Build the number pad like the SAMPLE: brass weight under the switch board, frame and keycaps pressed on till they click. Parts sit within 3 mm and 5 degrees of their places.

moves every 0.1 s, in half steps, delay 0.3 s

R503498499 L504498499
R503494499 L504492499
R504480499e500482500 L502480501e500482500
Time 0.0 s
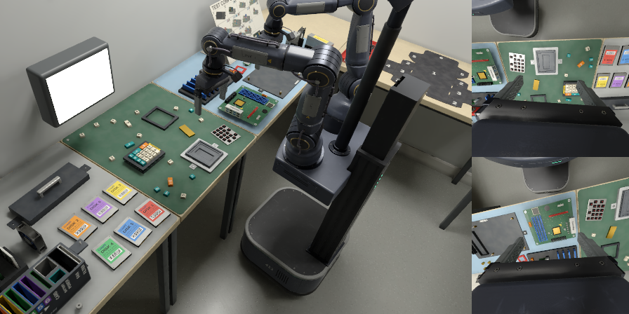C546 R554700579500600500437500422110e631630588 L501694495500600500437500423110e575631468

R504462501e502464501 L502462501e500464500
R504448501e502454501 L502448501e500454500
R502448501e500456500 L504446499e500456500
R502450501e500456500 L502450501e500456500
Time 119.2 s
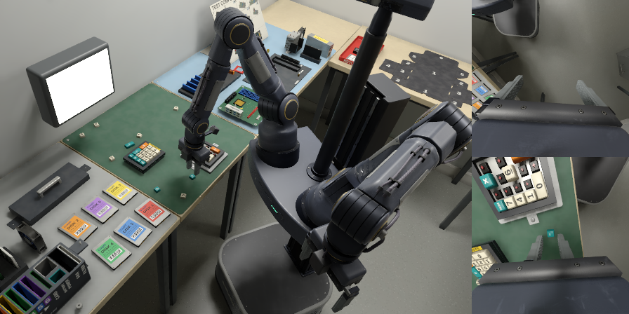C546 R490755474500600500573500431030e513623494 L564677335500600500542500409110e620613390

hold
hold
hold
hold
R499500502
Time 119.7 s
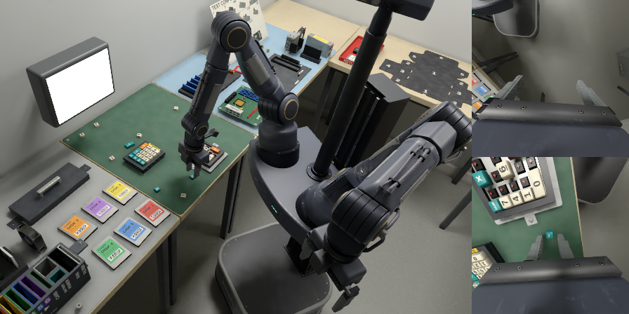C546 R490756474500600501573500431030e511624491 L564677335500600500542500409110e620613390

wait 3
R501512503
R501524504
R501528504
R501524503
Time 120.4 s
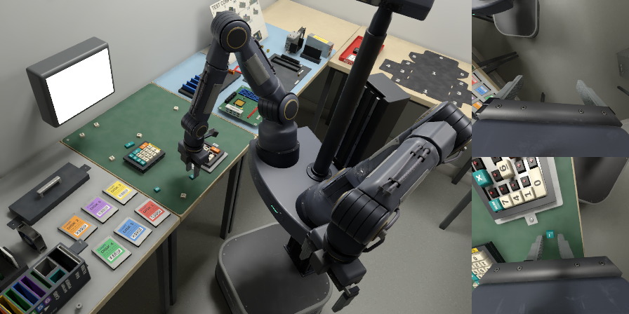C546 R490756474500600501573500431030e511624491 L564677335500600500542500409110e620613390

R502516501
R500508500497500501483
hold
R501500503
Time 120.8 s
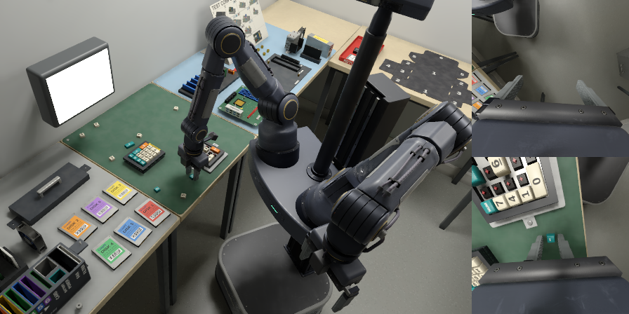C546 R490762474500600501573500431030e507628489 L564677335500600500542500409110e620613390

hold
hold
hold
R502498501500500500495
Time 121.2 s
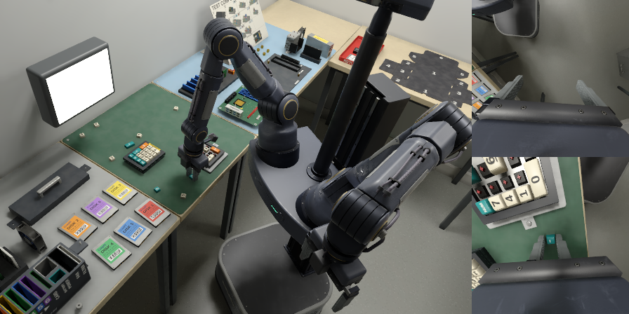C546 R490763474500600500573500431017e506629488 L564677335500600500542500409110e620613390

R502488501
R501472504
R503450516500498500500
R505436529500496500500
R508444558500492500500
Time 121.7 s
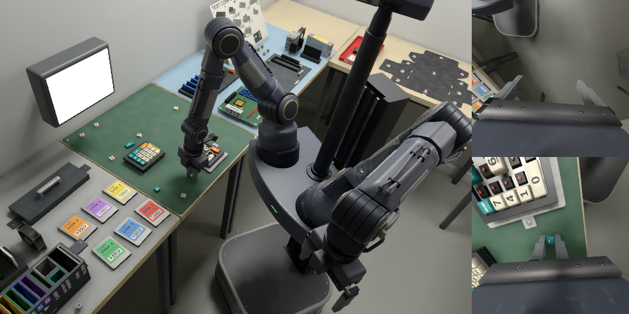C546 R490761474500600500573500431017e507628489 L564677335500600500542500409110e620613390

R512460584501488498500
R513480607501486498500
R514494618502484501500
R516502613502486501500
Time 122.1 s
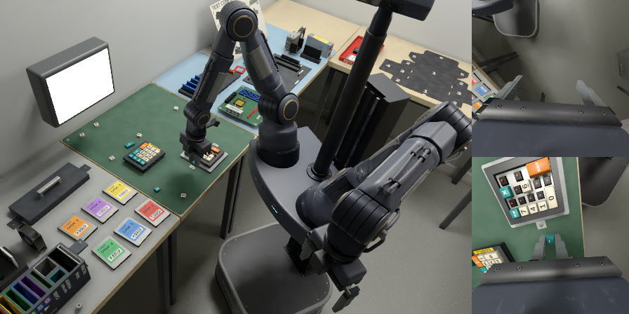C546 R491750483500600499576500435017e516620500 L564677335500600500542500409110e620613390

R514504597500488500500
R510506571500490500500
R507508544
R504508520
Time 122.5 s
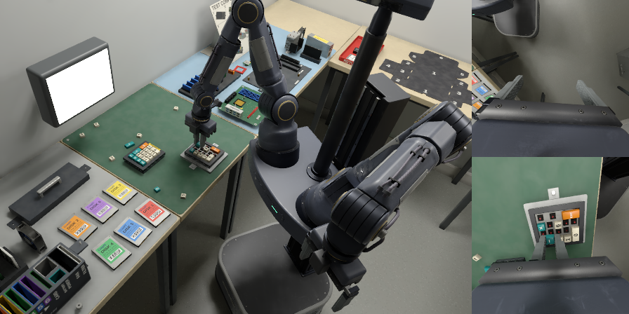C546 R494749506500600500582500443017e523618517 L564677335500600500542500409110e620613390

R502508507
hold
hold
hold
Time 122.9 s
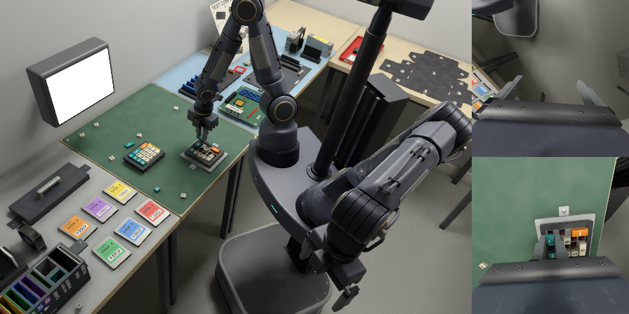C546 R496750514500600500584500446017e524619522 L564677335500600500542500409110e620613390

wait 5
R500504500500498500500
R499510497502498501500
R499512497
R500510500
R502508501
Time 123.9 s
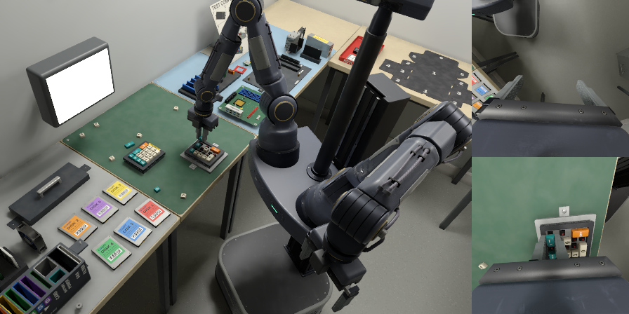C546 R496751514500600500584500446017e523619521 L564677335500600500542500409110e620613390

R502504501499500502510
hold
R502498501500500500507
R502494501
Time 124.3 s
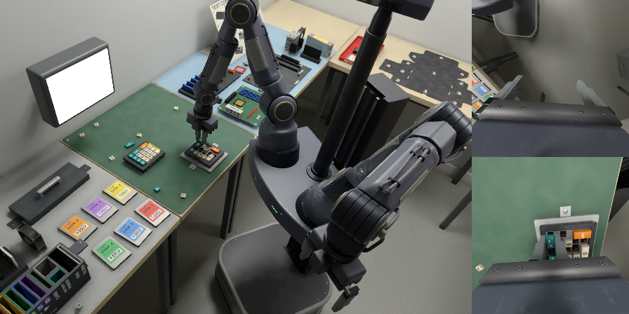C546 R495753513500600501584500446017e519621520 L564677335500600500542500409110e620613390

R502492501
R501492503
R501494503
hold
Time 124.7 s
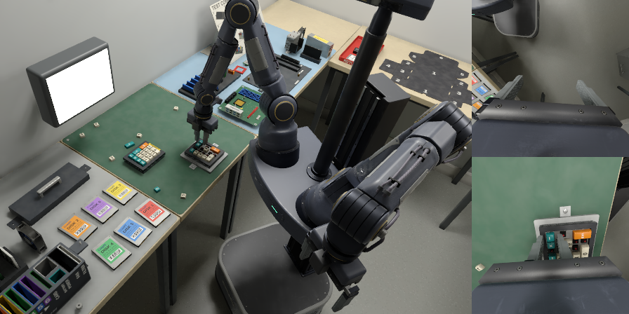C546 R495753513500600501584500446027e520620520 L564677335500600500542500409110e620613390

hold
hold
R502500501498500499483
hold
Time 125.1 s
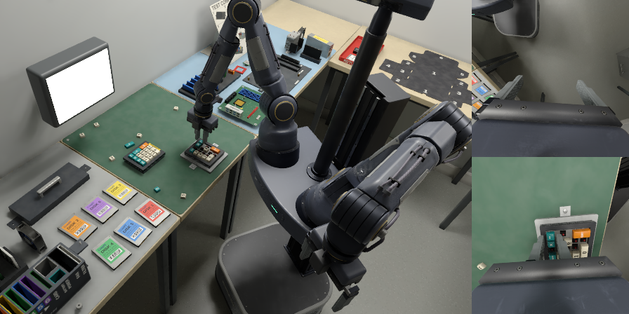C546 R495752513500600501584500446024e521620520 L564677335500600500542500409110e620613390

R504504501
R503510503
R503514503
R502514501
R502508501
